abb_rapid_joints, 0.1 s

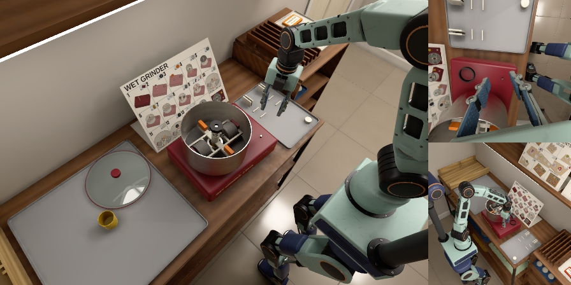R joints -30 19 -41 117 17 50 49, 436 -41 224, -1 1 -100, -94 -35 0, 49. Torso joints 398. Base. Camera 158 552 926, 37 -40 -84, -69 -72 4
MoveAbsJ [-29.8,19.1,-41.4,116.9,16.7,50.2,48.6], vmax, fine, tool0;
g_MoveTo 48.9;
Set_torso [398.3];
Set_base [0.0,0.0,0.0];

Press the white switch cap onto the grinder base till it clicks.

MoveAbsJ [-19.5,21.5,-38.3,119.9,18.9,45.0,28.5], vmax, fine, tool0;
Set_base [0.0,0.2,0.0];
